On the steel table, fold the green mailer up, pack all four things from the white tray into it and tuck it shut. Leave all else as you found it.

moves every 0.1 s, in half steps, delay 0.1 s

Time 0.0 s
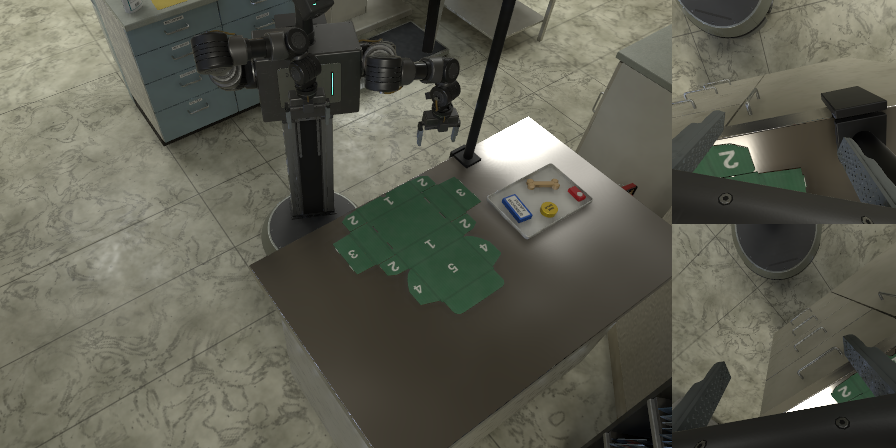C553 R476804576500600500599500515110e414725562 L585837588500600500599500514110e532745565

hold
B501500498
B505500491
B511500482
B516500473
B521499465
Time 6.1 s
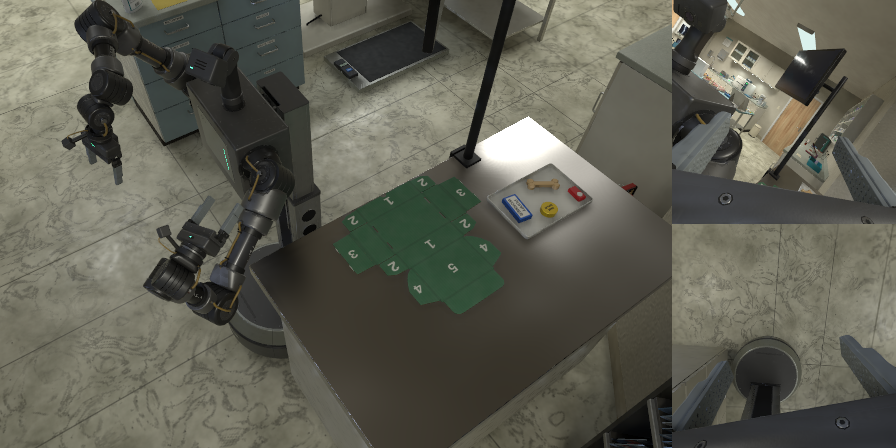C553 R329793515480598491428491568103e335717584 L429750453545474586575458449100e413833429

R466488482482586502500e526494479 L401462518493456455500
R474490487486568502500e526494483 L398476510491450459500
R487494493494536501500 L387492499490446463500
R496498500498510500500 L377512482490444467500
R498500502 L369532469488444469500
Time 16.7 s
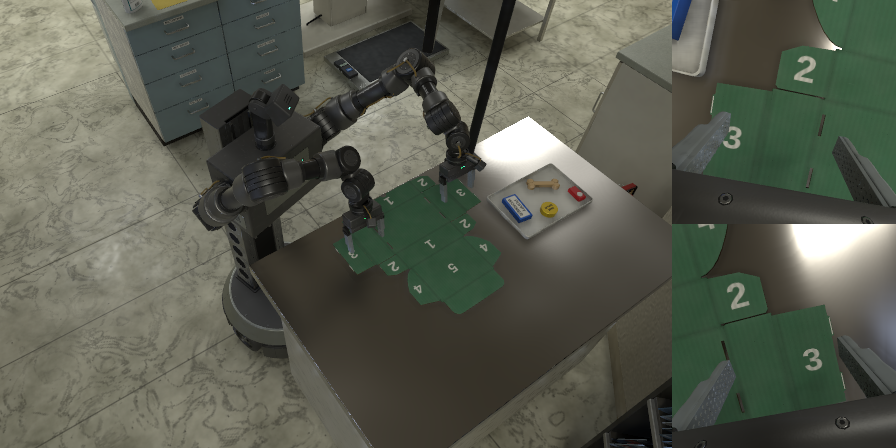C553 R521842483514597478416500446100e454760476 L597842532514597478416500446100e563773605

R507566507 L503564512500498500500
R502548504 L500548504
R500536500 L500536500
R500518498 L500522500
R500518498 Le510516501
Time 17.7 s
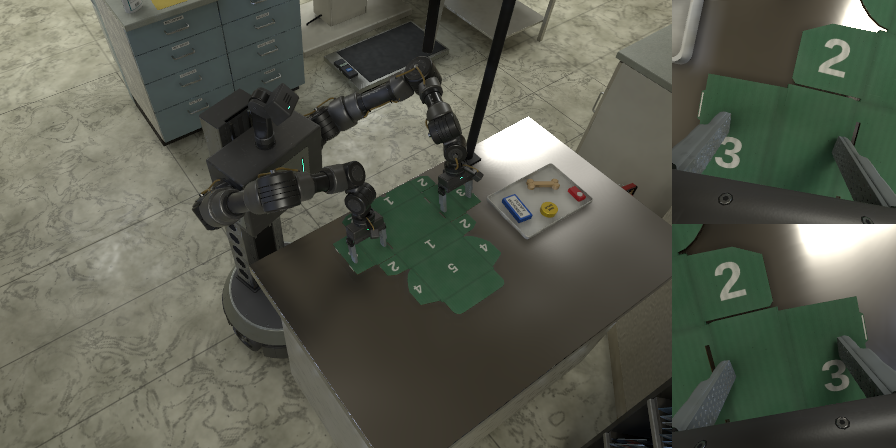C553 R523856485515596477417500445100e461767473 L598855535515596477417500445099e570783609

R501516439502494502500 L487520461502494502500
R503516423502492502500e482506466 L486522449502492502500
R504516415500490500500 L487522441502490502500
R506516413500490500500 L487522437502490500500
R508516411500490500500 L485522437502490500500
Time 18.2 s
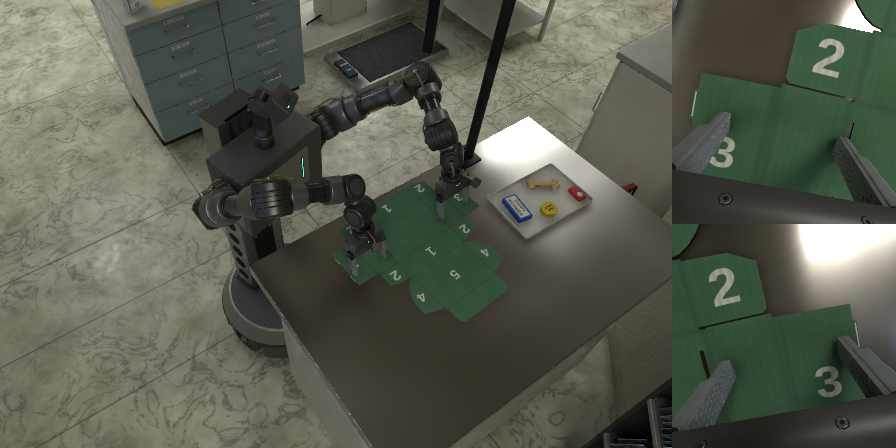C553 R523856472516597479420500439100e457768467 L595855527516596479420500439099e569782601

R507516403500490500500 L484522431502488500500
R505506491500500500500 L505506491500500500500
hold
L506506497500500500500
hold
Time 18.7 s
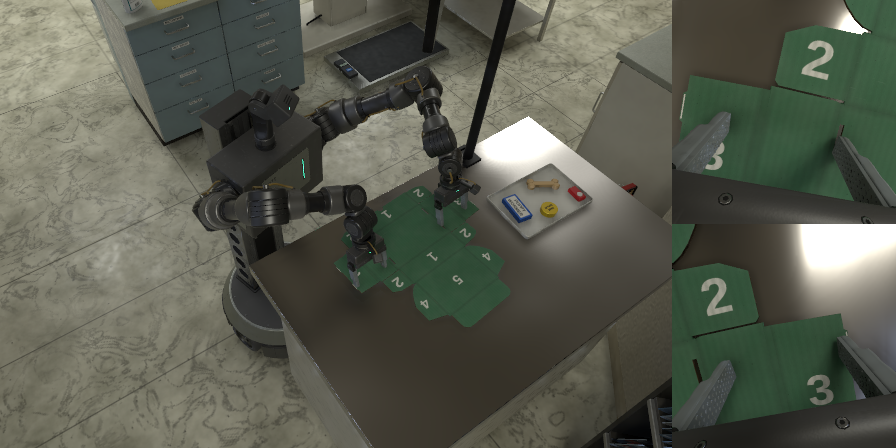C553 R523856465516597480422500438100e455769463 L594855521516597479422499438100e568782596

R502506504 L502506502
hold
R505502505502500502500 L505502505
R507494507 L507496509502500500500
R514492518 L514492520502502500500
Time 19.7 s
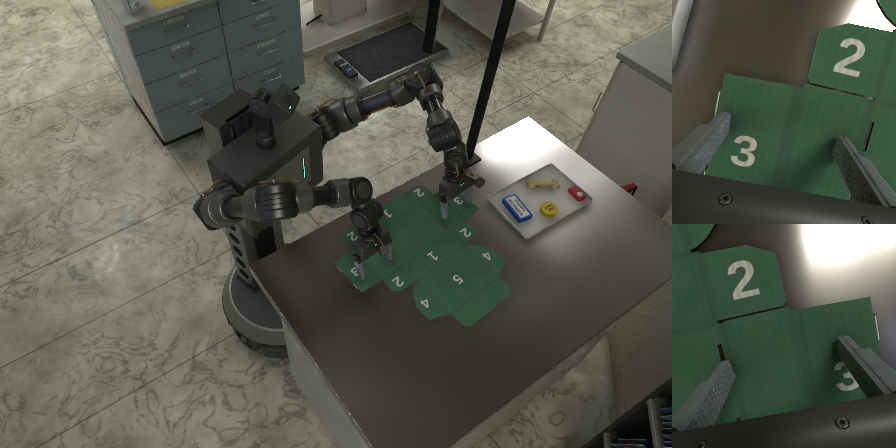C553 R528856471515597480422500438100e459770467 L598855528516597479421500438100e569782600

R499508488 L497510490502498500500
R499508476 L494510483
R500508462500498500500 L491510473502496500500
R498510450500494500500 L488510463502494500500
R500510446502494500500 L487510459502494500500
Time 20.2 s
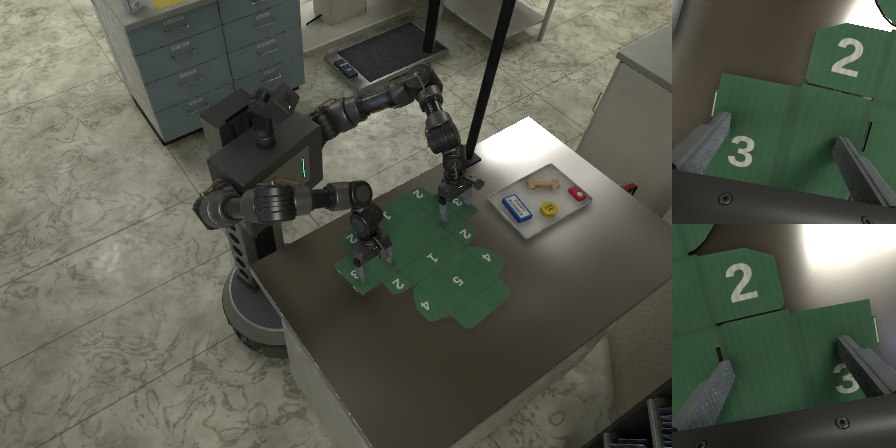C553 R527856467516597480422500437100e459770465 L597855525516597480422500437099e569782598

R501510439502494500500e488504479 L487510455502494500500
R502510435500492500500e488506479 L486510453502492500500
R502510433500492500500 L486510453500492498500
R500510432500492500500 L484510450500492498500
R500510432500492500500 L486510449500492498500
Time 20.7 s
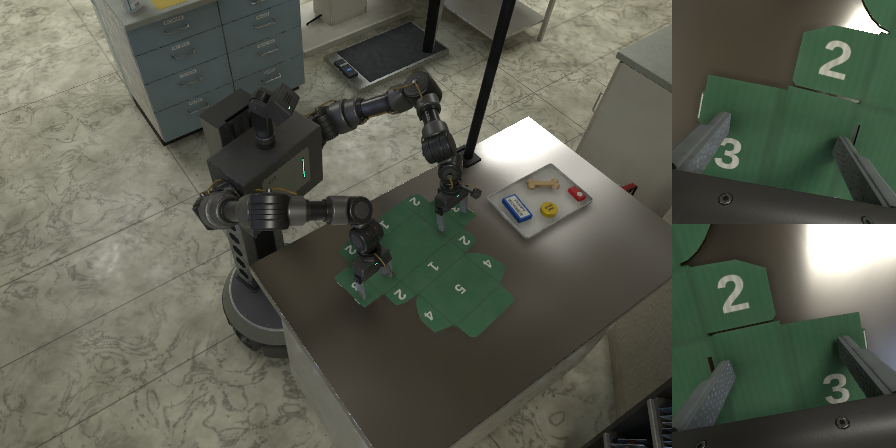C553 R527856454517597482426500432100e455771460 L593855515517597481426500433100e567782588

R502510431500492498500e490522465 L484510448502492500500
R502510431500492500500e492528463 L484510450502492500500
R502512431500492500500e492526467 L484510450502492500500
R502512435500492500500e492526469 L486510451500492498500
R503512439500494500500e495524474 L487510455500492498500
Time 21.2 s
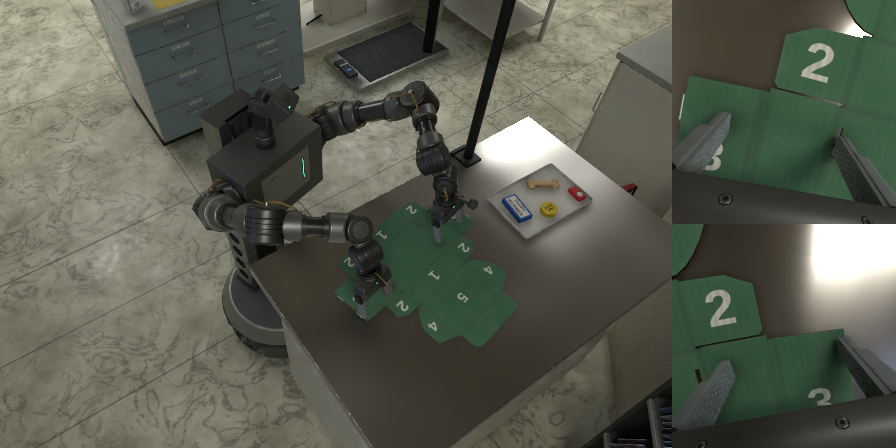C553 R527856438518597483431500427100e453776453 L588855504518597482431500428100e564782577

R503512443500494500500e498520480 L487510457500494500500
R502512449500494498500e498520480 L487510461502494500500
R503512455e498522480 L488510463
R502512468500498500500e500522484 L491510473500498500500
R504512481500498500500 L494510485
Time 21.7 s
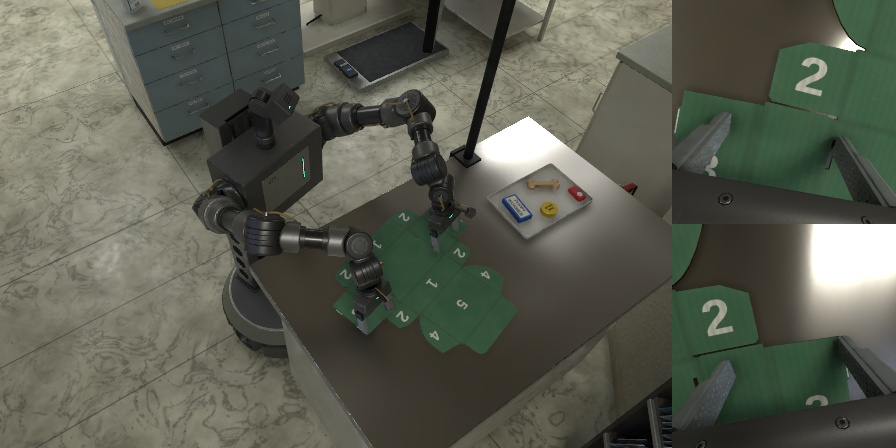C553 R527856427519597484435500424100e452780448 L585855496519597483435500424099e560783568

hold
hold
R504490498 L502488498
R502466500500500500485 L504466504502500502486
R490444499500500498500 L510444519500500500500
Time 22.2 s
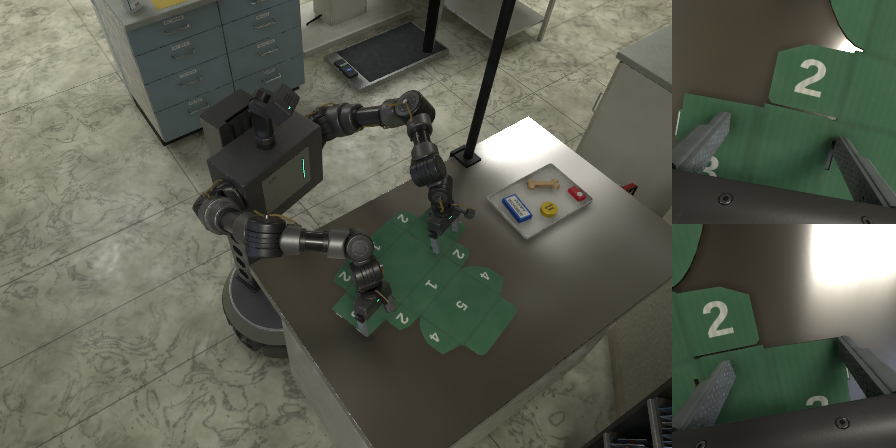C553 R527855426519597484435500424100e452781448 L585854495519597483435500424100e559783567

R470436500498500496464 L511438539498500498466
R455452497 L515452557498500496500
R453476493498500496469 L520476564498500496472e516478569
R452494489 L524494564498500498500
R450494486498502498471 L523496562498500498471
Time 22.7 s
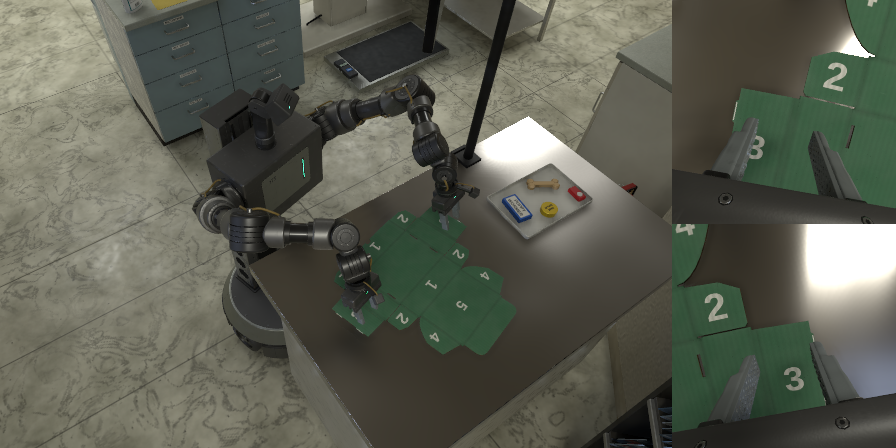C553 R518844425521596483435500424043e444774447 L589843507521596482435500424044e559776577

R448492490498502498500 L519494562498502498500
R448490490498502496472 L520492566498502496471
R449490492498500496500 L520492566498500496500
R452494489498500498500 L519494560498500496500
R469498494 L515498539
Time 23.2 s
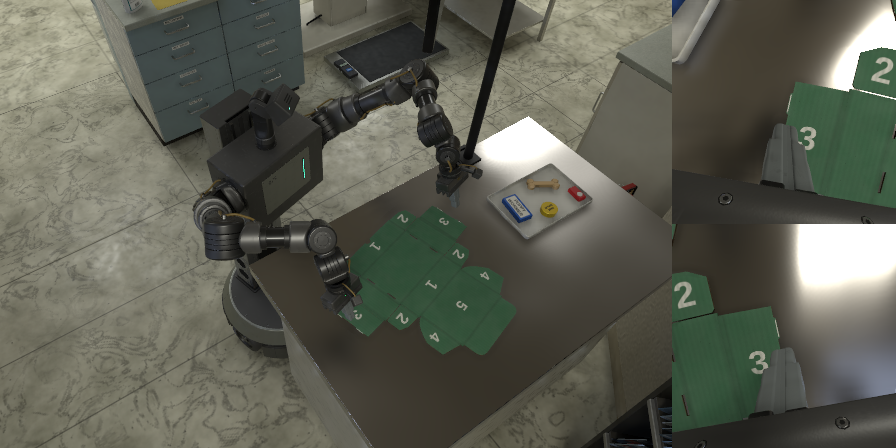C553 R506842422524595480435500424000e429772441 L594842523524595479434500425000e564775595

R488500497
R500500500500500500500
L500500498
hold
hold
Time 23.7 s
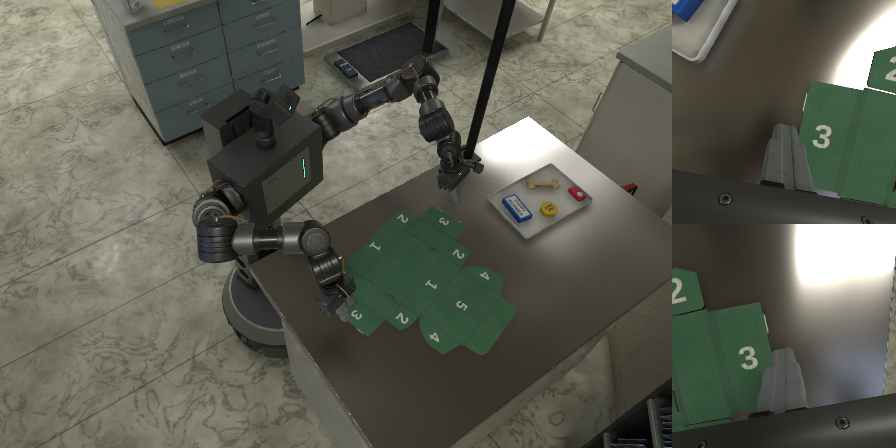C553 R503842421524595480434501425000e425772440 L596841526524595479434500425000e565776601

hold
L500500502
R500500500
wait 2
R498530502e499508494 L496530498
R496558502 L494558497
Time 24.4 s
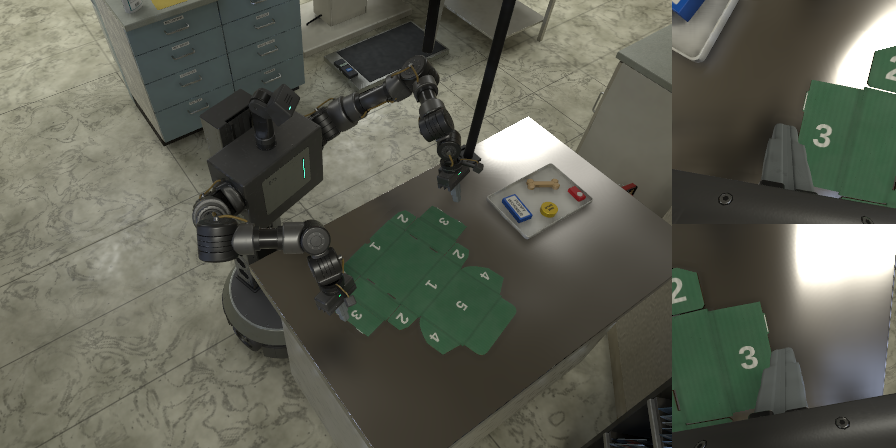C553 R503842421524595480434500425000e425772440 L596841527524595479434500425000e565776601

R496570500 L493572495
R500558500 L495560495
R500542502 L496542496e510516497
R500526504 L496524498
L496510500
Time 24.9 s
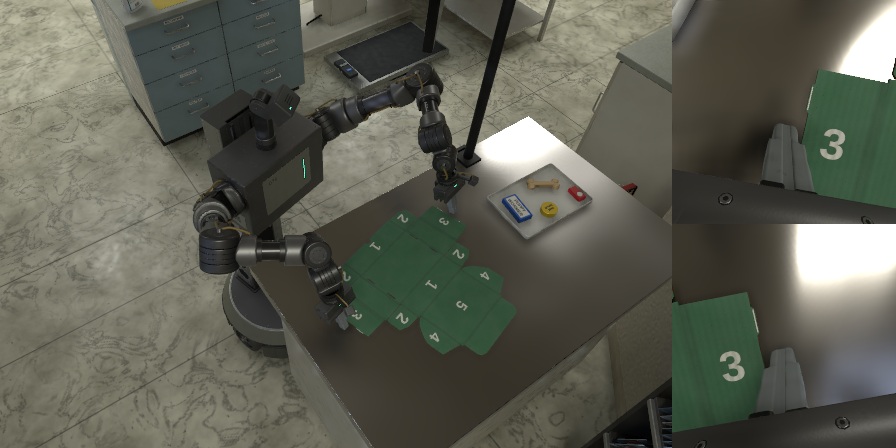C553 R503855422524595480434500425000e425778436 L594855526524595479434500425000e569782600

R500504502
hold
hold
R509504511 L489506489
R516502520 L482502480
R518502520 L482502480
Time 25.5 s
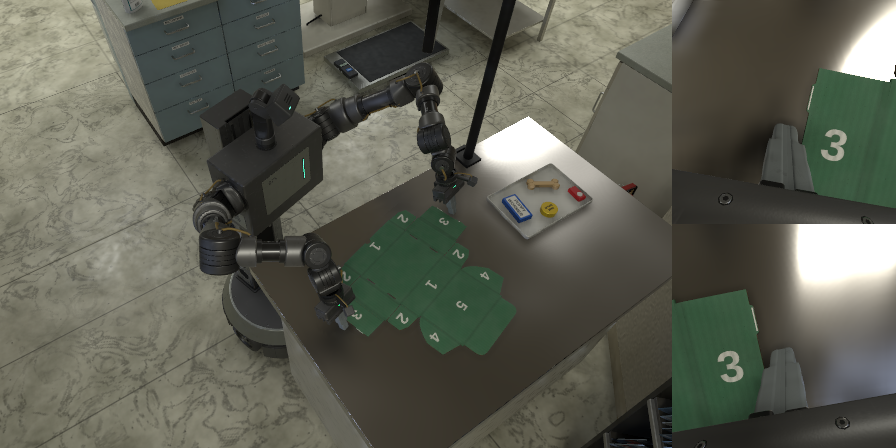C553 R503856422524595479434500425000e426779435 L594856525525594479434501424000e569782600

R511498509 L491498489
R509484507 L493484491
R513466511 L490466487
R519446522 L481446478
R526438533 L472438469
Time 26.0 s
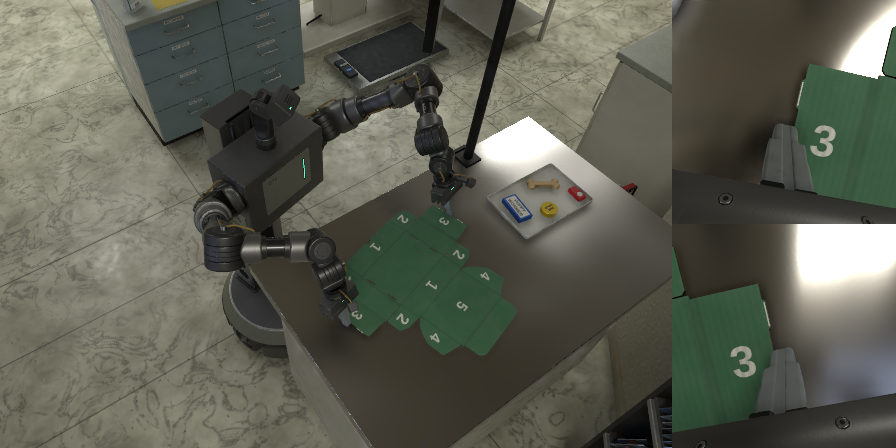C553 R505854424523595479434499425000e428777438 L592853523525595480435502424000e567780597

R535442542 L463442458
R537454540 L465454458
R513478505504506498500e504486514 L496478486496494504500
R488494467507518493500 L530494517493482507500
R497498458513542486500 L541500509485458512500e502500514
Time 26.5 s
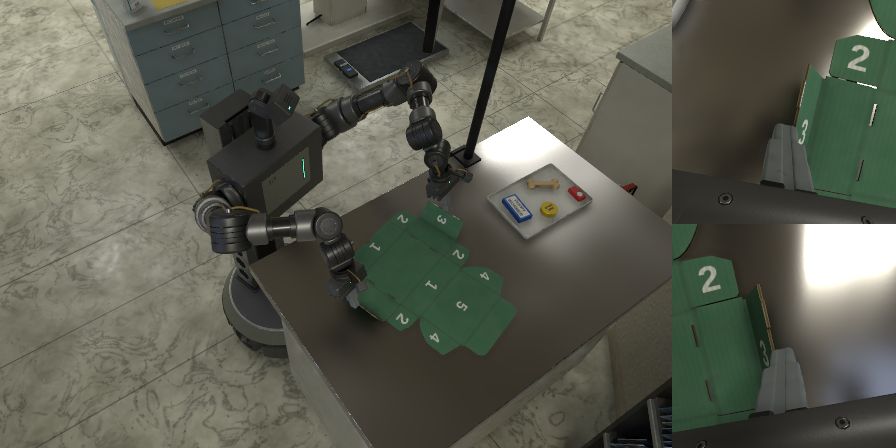C553 R510841431523595479433500426000e432770445 L587840517525595480435501424000e562774591

R525496473516562482500 L530498480480438514500e494496487
R545496485520574482500 L521496457478426515500
R551498486520580480500 L520500449476420517500
R555504486522582477500 L522506449474418517500
R554508484520582478500 L524508449474418517500
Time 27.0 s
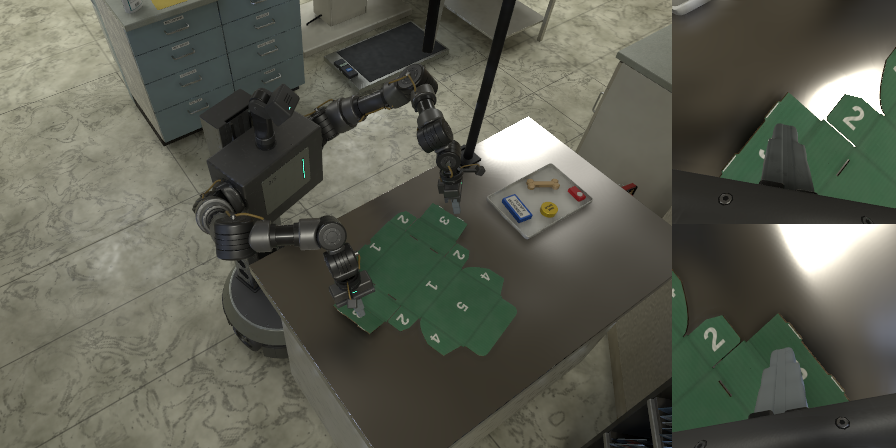C553 R516840423526594480407520470000e436775443 L594840512524594477483481403000e562775588

R554514482520580478500e550520514 L524512451476418517500e494516450
R554518482520580478500e550518518 L524516447476420515500e490514447
R554522480520580478500e554528514 L526520449476420515500e494524446
R552524480518576480500e554536512 L526522451476424515500
R535518486513550486500 L520516467483450510500
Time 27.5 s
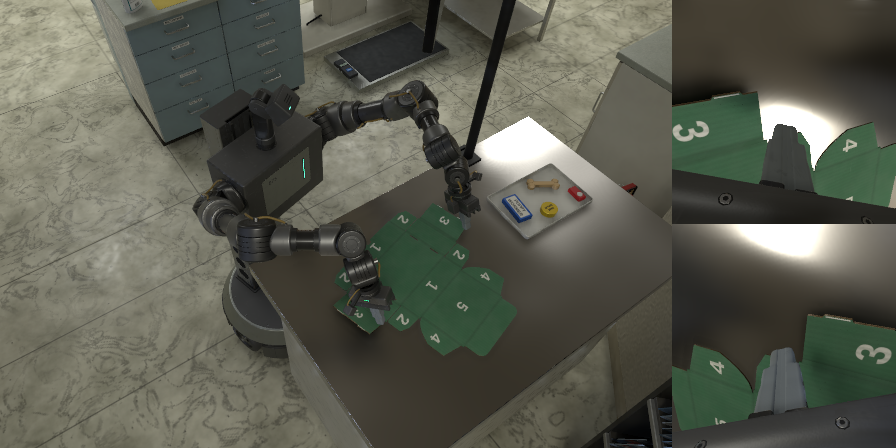C553 R530844419529593477417536542000e449781445 L601843499528593475552464423000e562781574

R513508494 L509508487
hold
hold
hold
R504528498 L502530496
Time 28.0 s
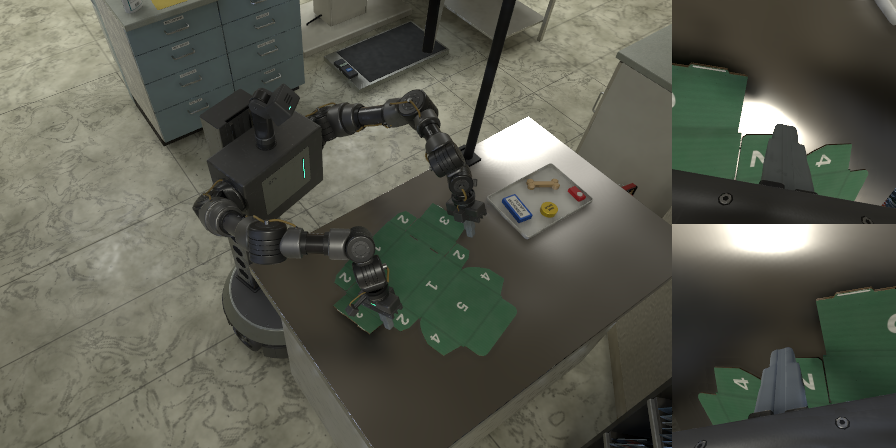C553 R534846417529592475430538561000e454784446 L603845495529592474569461439000e562784570

R506554497 L501554492
R506558499 L499560492
R506540503 L497540492
R510516513 L489518489
R514502520 L482504484
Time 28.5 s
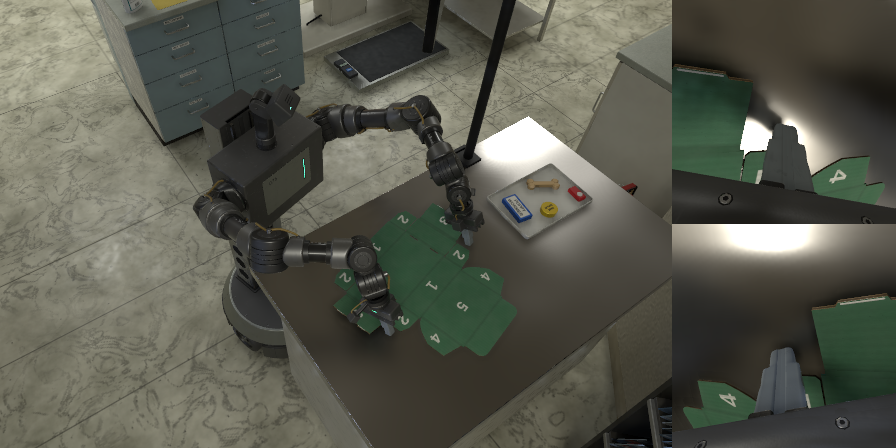C553 R535856417529593476430538561000e454789443 L603855493529592475569461439000e565789570

R519500524 L482504480
R518500518 L488504483
R514500513
R514500514
R514494514
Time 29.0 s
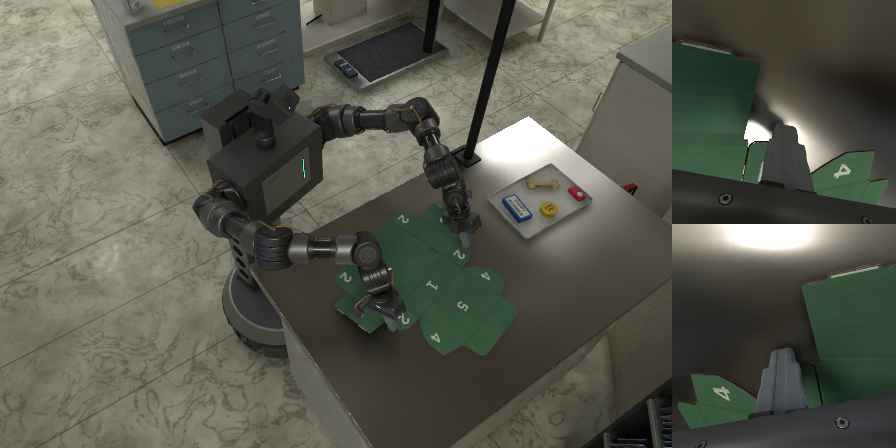C553 R538856420528592474430538561000e458790446 L601855492530592476570461440000e563790567

R514484513502498498500
R514464514
R518450520504498496500
R530442531509494493500
R541446543513492488500
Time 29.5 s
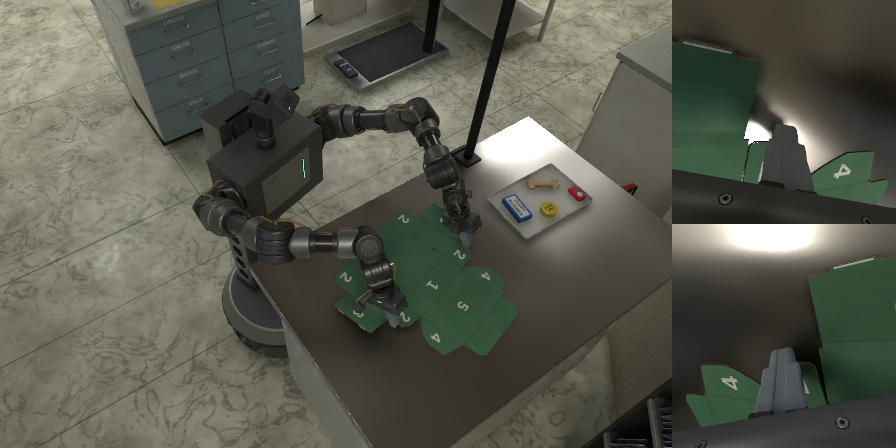C553 R539850421528592474431538561000e459787449 L601855492531592476570461440000e563790567

R551464554518490484500
R558488562520488484500
R557514560520488484500 L492504487
R553538556519490488500
R543560543513494492500
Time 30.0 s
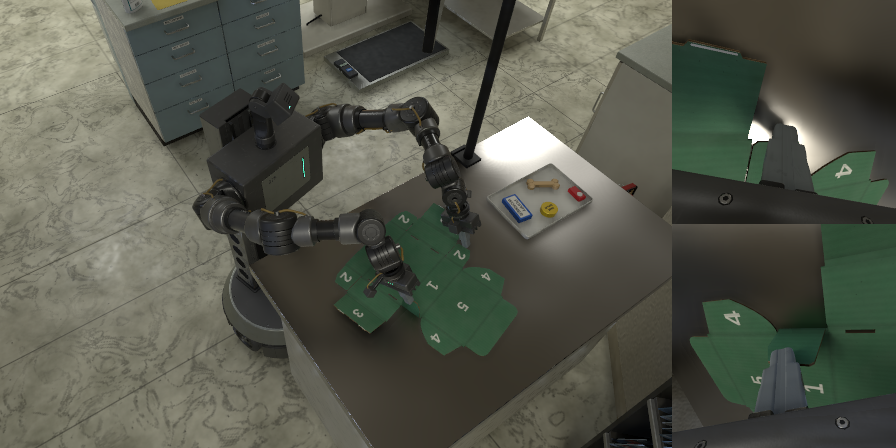C553 R550839435541590488431539561000e462785453 L601855492530592475569461440000e563790567

R534572532e522534497
R525564523
R512554517 L499504494
R505536505 L493504489
L486504482
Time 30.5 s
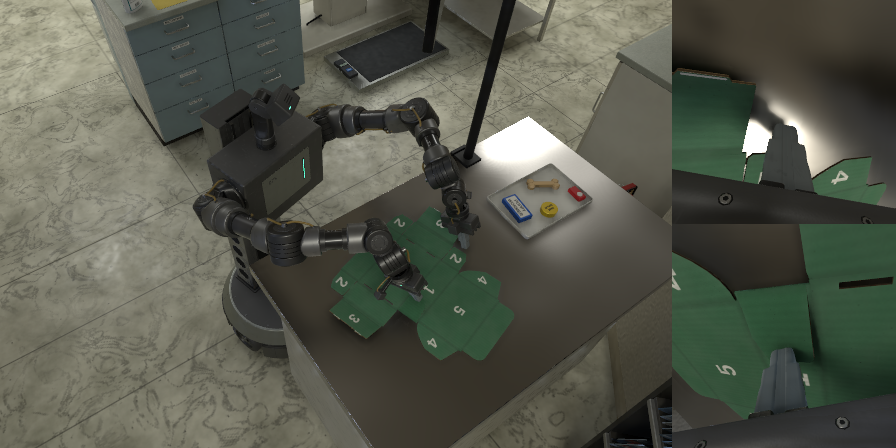C553 R558853443544589494431538561000e465793451 L600855491529592475569461439000e563790567

R502516500 L488504483
L497502490
L501496494
L501486494
L499466492
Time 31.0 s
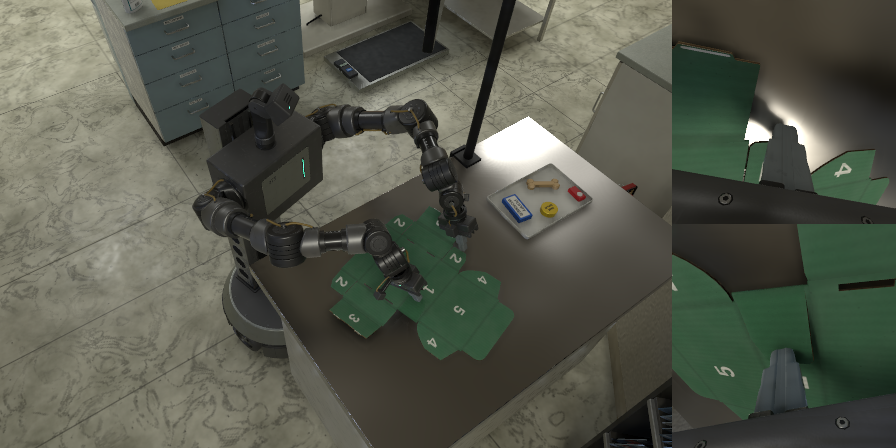C553 R558854443545589494431539561000e465794450 L598855489529592475569461439000e562790565

L495452491
R502516500 L486446480496502504500
L476448465491504507500
L464464454485508512500
L457480445482510516500
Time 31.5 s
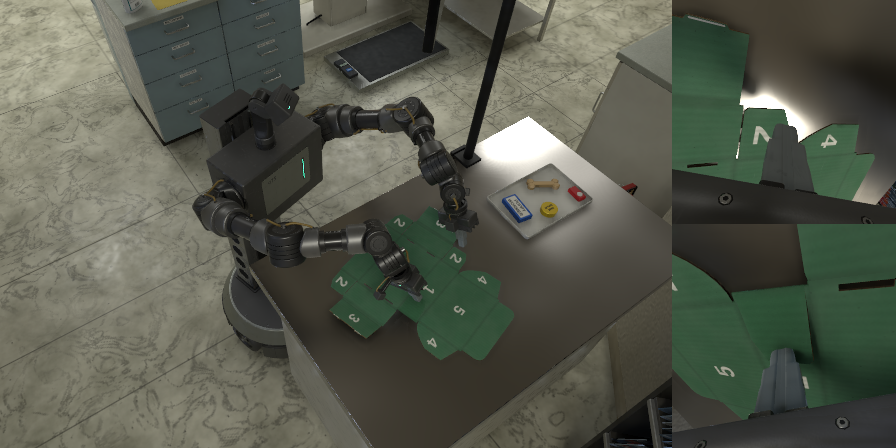C553 R558854443545589494431539561000e465794450 L595844485526592471569461439000e557785562

L455500443482510516500
L455518443484510516500e507518493
L460536448489506509500
R502510498 L467546458
R497478494 L476556469
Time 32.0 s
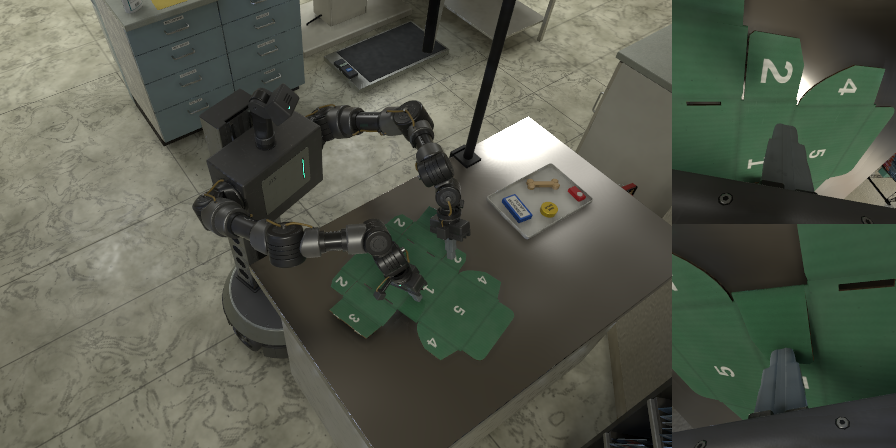C553 R558854443545589494431539561000e465794451 L582845470513589457569461439000e558790559

R492438485500500502500 L486554482
R481410472498500502500 L493534493
R464410468496502504500 L498502502
R437434465491506509500 L508458513
R414462470487508512500e444448486 L521418524
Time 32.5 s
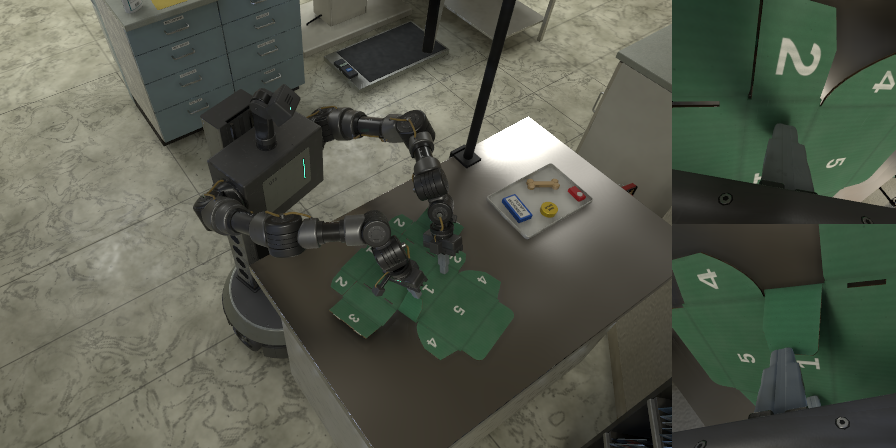C553 R554840439543590493430538561000e464786455 L580854467513589457569461439000e559793557

R395494494489506513500e417450465 L535404540506498497500
R382514524493504511500e403454459 L541416562511494493500
R378526541495504511500e403464461 L517450591513494490500e499446557
R378530544497504510500e411474466 L484488617515494490500e520448598
R381526546497504510500e417470480 L457516634513494492500e524450618
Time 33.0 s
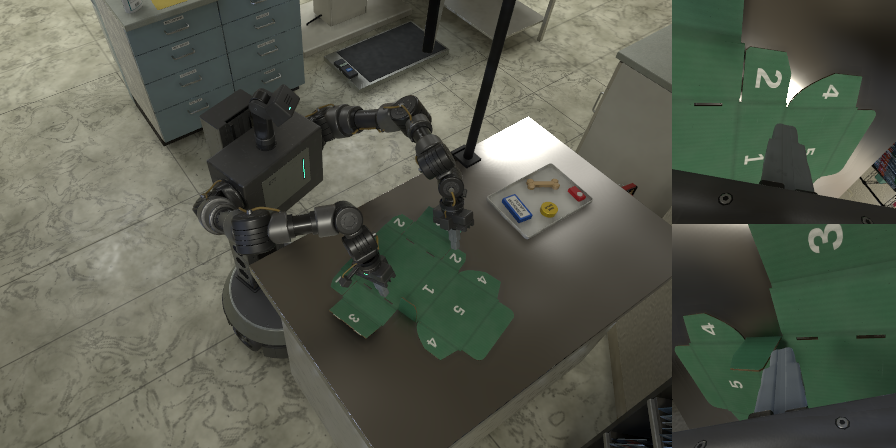C553 R528838439534593484430536561000e443774447 L586835479517591463569462439000e556781564

R381526548497502512500e422470489 L443528634514494496500e521462612
R378528544497502512500e428478490 L433532633512496499500e514470605
R386526540499504510500e436488487 L431532631512496499500e503470598
R426518525499502506500 L433532629514496498500e498476589
L436532622512496499500e499486577
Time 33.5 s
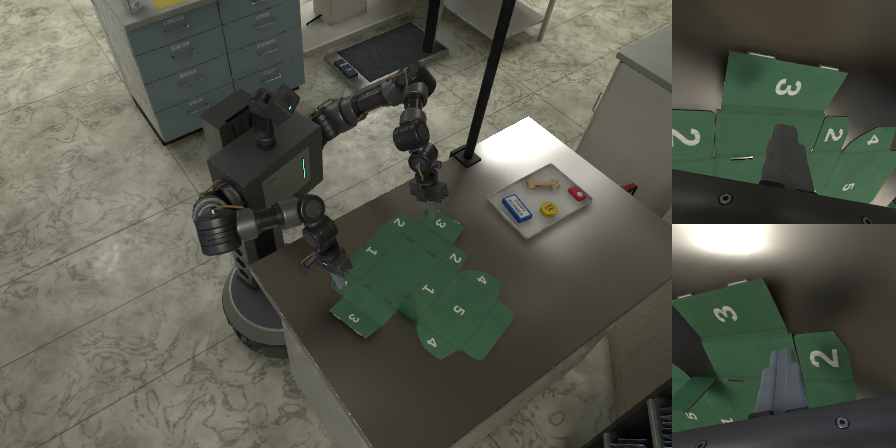C553 R498845450525595480429532562000e424769443 L573841512523593473570465438000e560771592

L459522581508498501500
L486512534
L498502502
hold
hold
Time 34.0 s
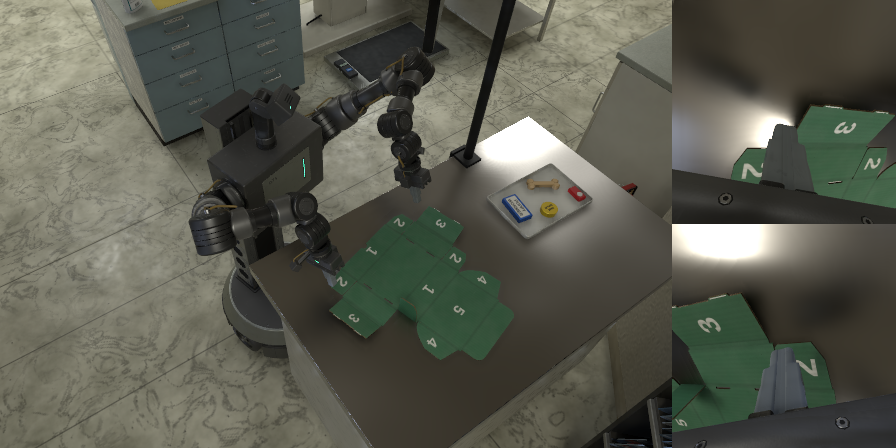C553 R495846451524595480428531562000e422769442 L564846529524595479571468438000e560770603

hold
hold
R502500502
hold
hold
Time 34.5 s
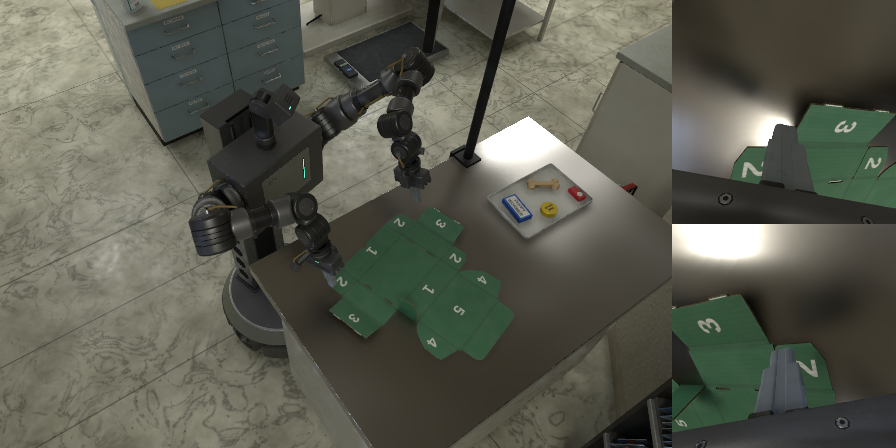C553 R495846451524595480428531562000e422769442 L564846529524595479571468438000e560770603

hold
hold
R491528491 L487526489
R486554480 L475552479
R486560480 L477558477500498500500
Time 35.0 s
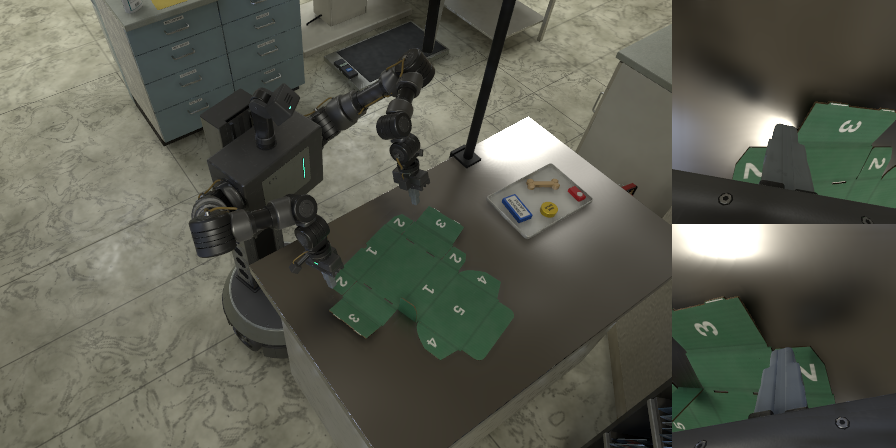C553 R494849450524595479428531562000e422769442 L562849528524595479571468438000e560770602

R495546491 L484542480
R507522509 L484520484
R515504522 L482506486500500500500
R521502526 L484500484
R518502520 L490500487
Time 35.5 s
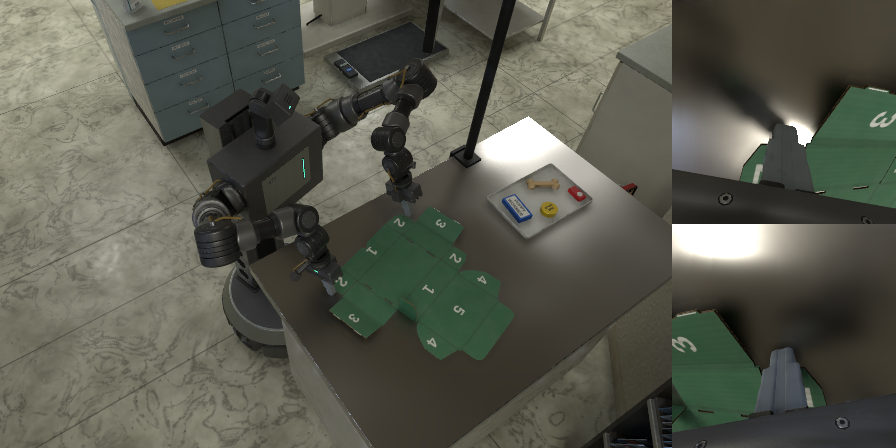C553 R495856451523595479428531562000e426774439 L558856524524595480572468438000e561773592

R516500516502498500500 L493500489
R516498516
R516492516
R516482516e495488509
R516464518
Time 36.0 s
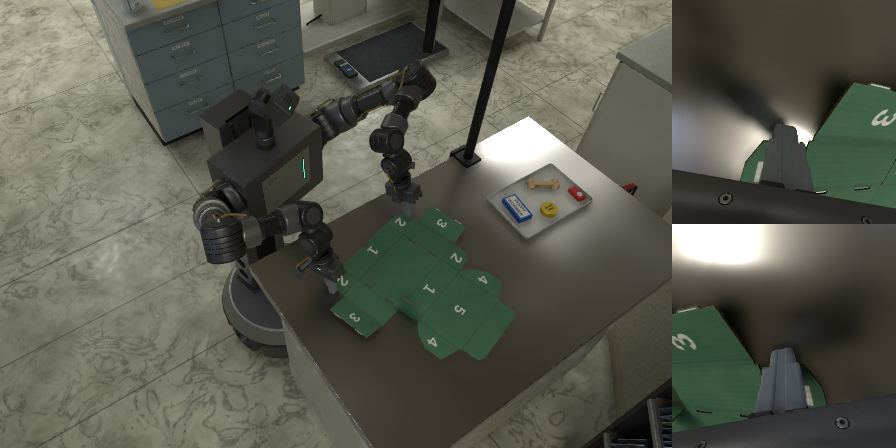C553 R495856451521595478428531562000e428773440 L558856524526595482572468438000e561772591

R521450522505496493500
R530444533509494491500
R539448544515492488500
R549466555520490484500
R557484560522490481500
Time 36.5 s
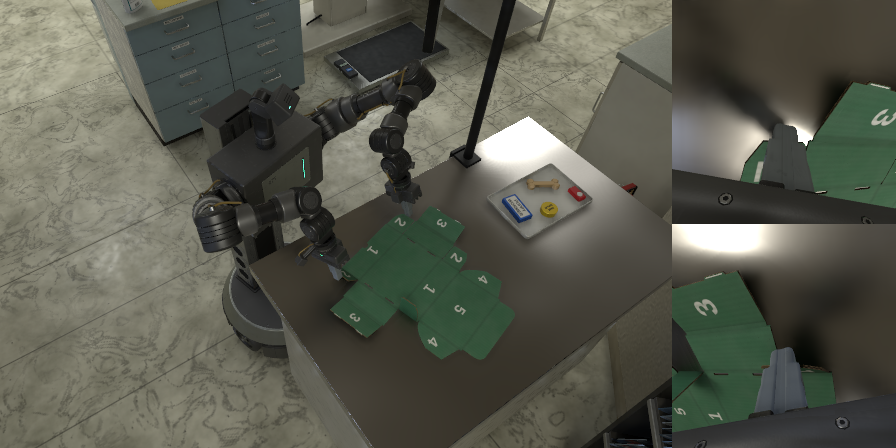C553 R500842457527595483428532562000e426768444 L558856524526595482572468439000e561772591

R555512560522490483500e518522486
R551534554521490488500e528530485
R542552545513494492500e541532489
R539558538e550528498
R526552531e544522501 L502500500
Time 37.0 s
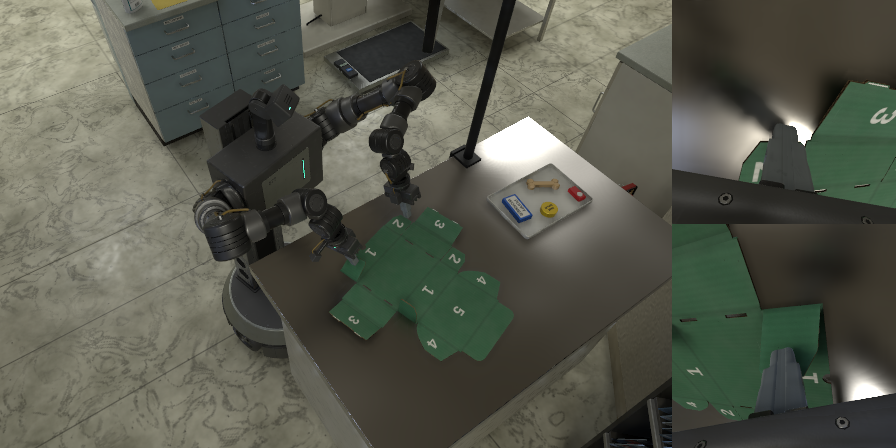C553 R512846471539592498428531562000e431773442 L557856522524595480572468438000e561773591

R515544522e532518498
R500494504e500498500
R490442485e469472508
R476414471498500502500
R463420460496502504500
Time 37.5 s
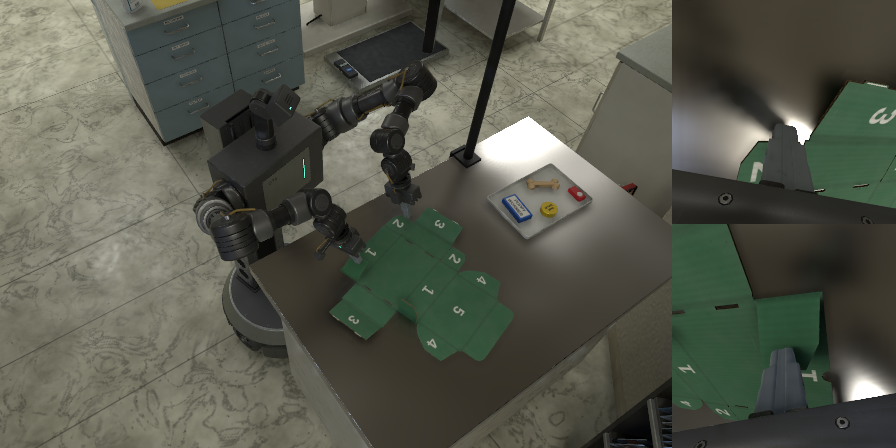C553 R514846472539592498428531562000e434773443 L557856522524595480572469438000e561773591

R451442443495502505500
R444476434496502504500
R455528447
R477570473502500500500e484536464
R496590496e508540469
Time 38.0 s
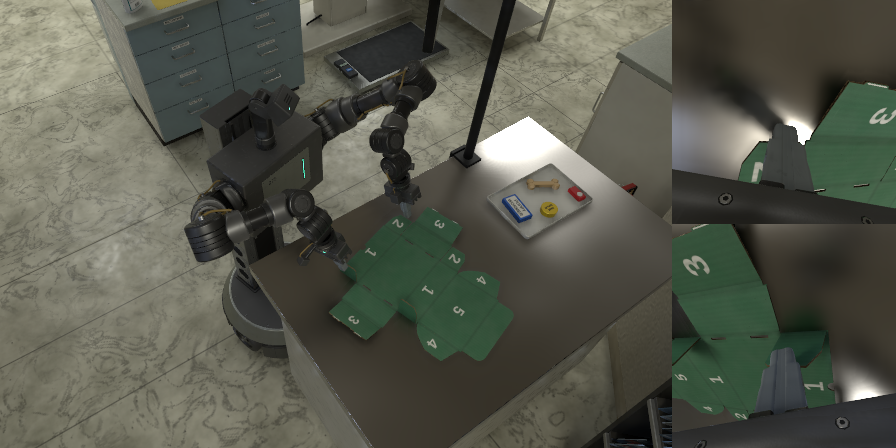C553 R502840459536593496428531562000e420770440 L557856522524595479572468438000e561773591

R507584509e523536477
R507566511
R507546509
R512520517
R519508524
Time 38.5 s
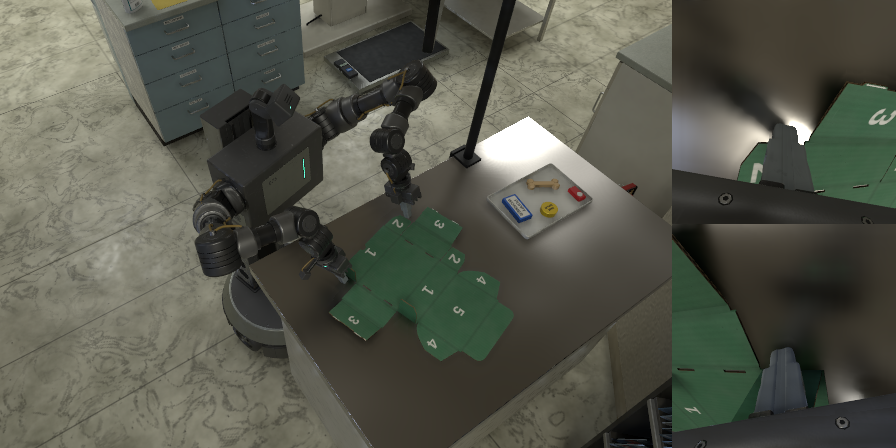C553 R503856461537593496428531562000e425779435 L557856522524595479572468438000e561773591

R521508524 L500502496
R518508518 L497502492
L495502491
L491500489
L490494487
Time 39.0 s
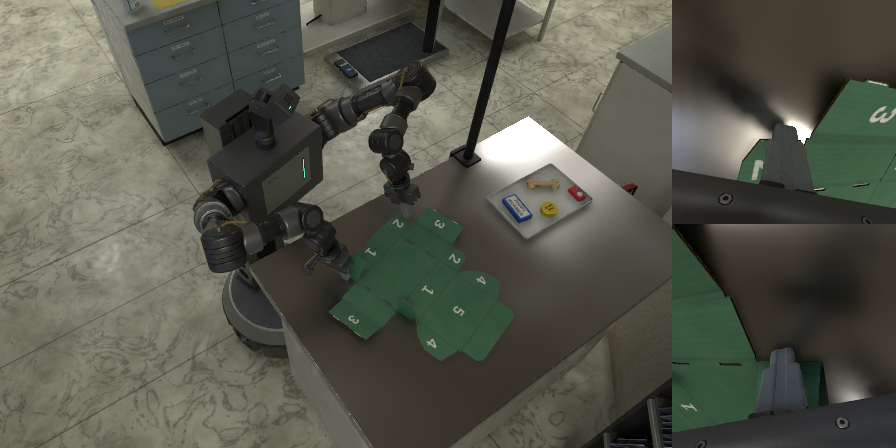C553 R505856463536593495428531562000e428778437 L556856522525595480572468438000e560773590

L493484489e488486499
L490466487
L486452482496502502500
L478446470493504507500
L469448459487506512500
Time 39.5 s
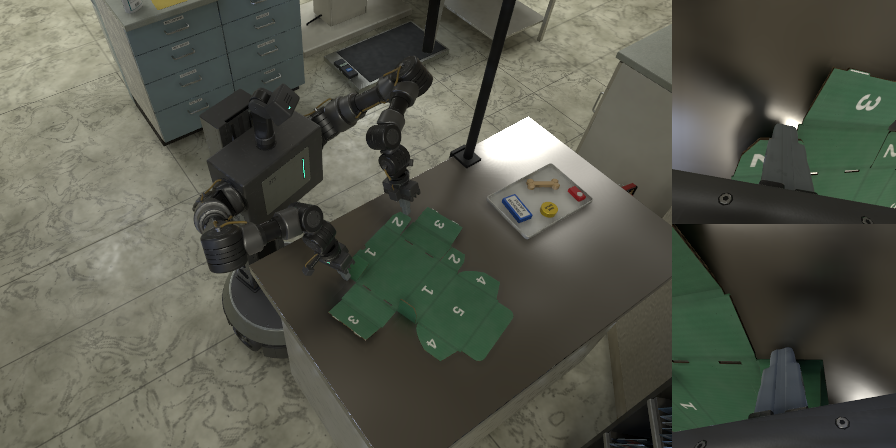C553 R506856463536593495428531562000e428778437 L555848520525595480572468438000e557769590

L457462447482508514500
L450480437480510516500
L446506434480510518500e512520482
R504506502 L448532438484508518500e517528474
R498496486 L458556449491506513500
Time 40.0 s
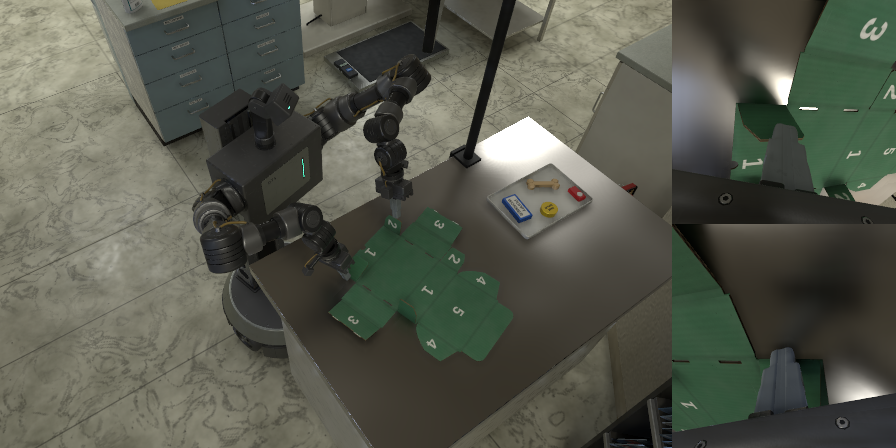C553 R506856463537593495428532562000e429778437 L544839507512592464572467439000e556768590

R500486468502500500500 L469574461
R533484440500500498500 L481584478
R570484423498500496500e524506501 L486552484
R589488415496500496500e545508509 L498490500
R595486414495500495500e556510514 L516428516
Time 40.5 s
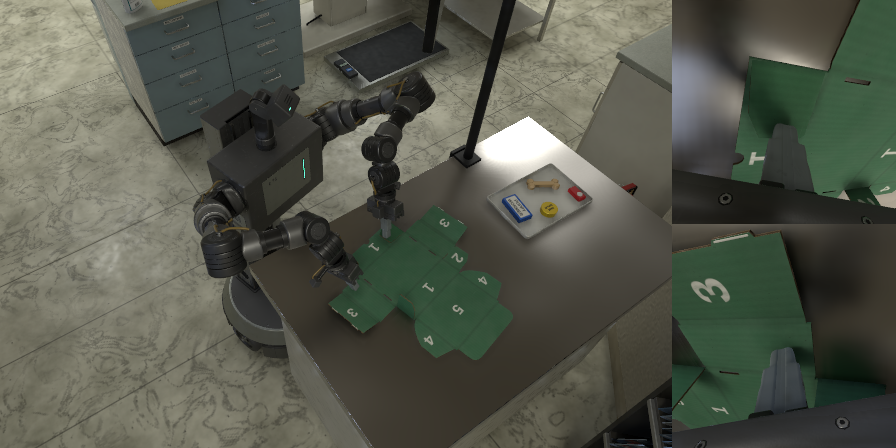C553 R514853451538592495428532562000e428780435 L537853499508592462572469438000e559775580

R595486416495500495500e562516517 L535402538504498496500
R593486417495500495500e567516522 L552416550509496491500
R593488415495500495500e576518529 L584456530513494486500
R587490417 L617492498511494487500
R562494444498500496500 L637518470509494487500e506516465
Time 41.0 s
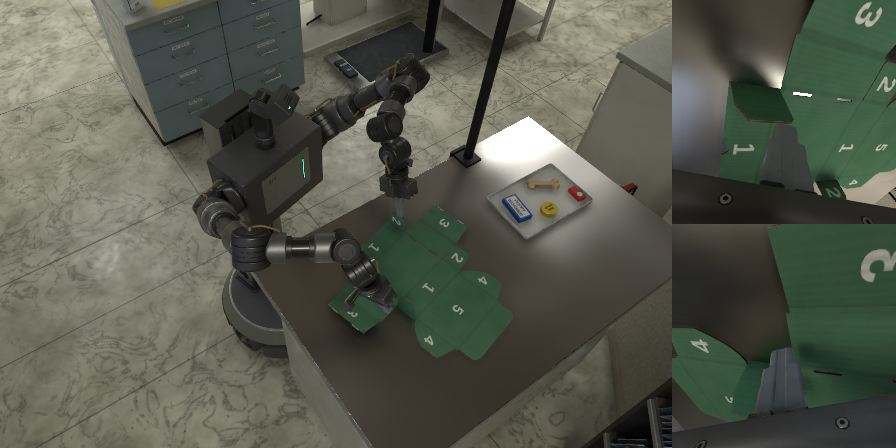C553 R537850430541591493429537560000e444783440 L551835507515593468571467438000e555767590

L640530457507496487500e508524451
R504498498 L636534454505496487500e507532441
L633532452505496487500e506538433
L637534452505496487500e501544425
L634532454503496488500e501550421
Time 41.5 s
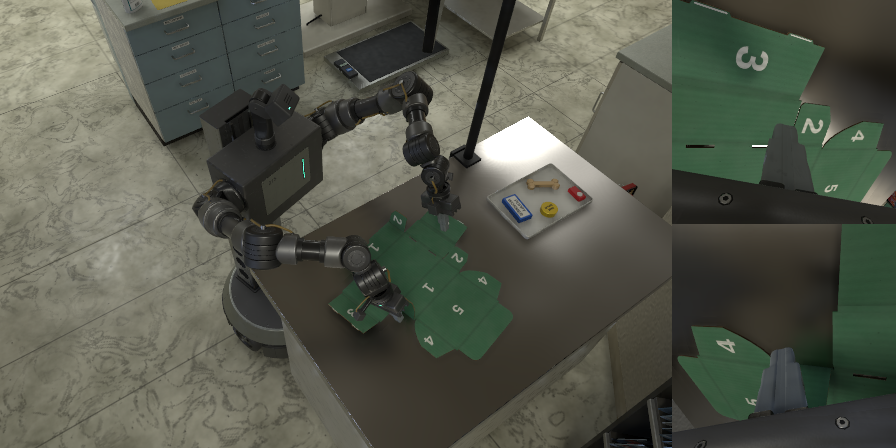C553 R542849425542590492430538560000e451786444 L586842496524593473571464439000e557773577

L587524470501496490500e502540447
L533508486
hold
hold
hold
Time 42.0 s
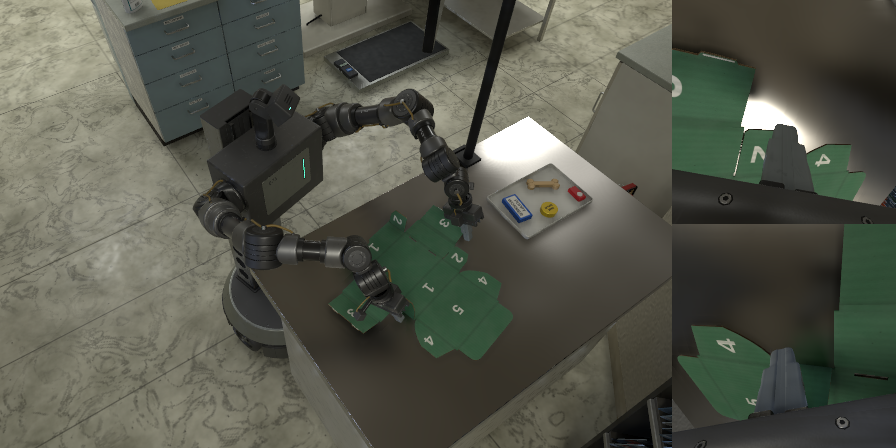C553 R542849425542590492430538560000e451786444 L600845492529592475570461440000e557780567

hold
hold
R500502498 L502504498
R500502498
L502504498
